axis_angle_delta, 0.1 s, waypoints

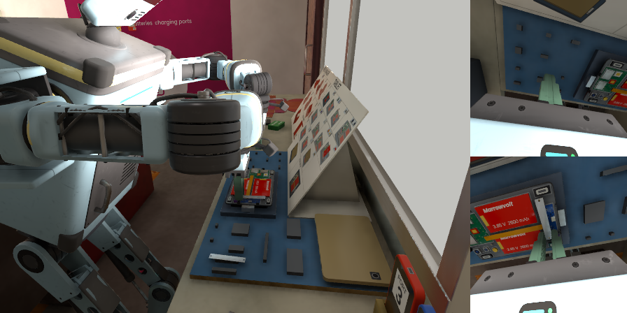R 382 15 57, 0 0 -100, 0 -100 0, 13. L 409 301 76, 0 0 -100, 0 -100 0, 0. Base. Camera 491 -656 460, -16 90 -40, 99 15 -4

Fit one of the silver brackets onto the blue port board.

right rotation: -0.16 0.64 -0.75 0.7; gripper: 1.7
left position: 0.0 0.0 -0.1; rotation: 0.00 0.09 1.00 0.5
base: 0.0 0.1 0.0
